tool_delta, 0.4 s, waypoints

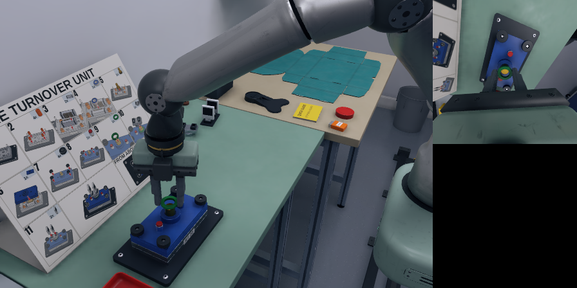R -84 505 585, 0 100 0, 100 0 -6, 32. Base. Camera 1467, 1 54 84, 100 -1 0

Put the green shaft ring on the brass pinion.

R501500519500500500490 B500500500
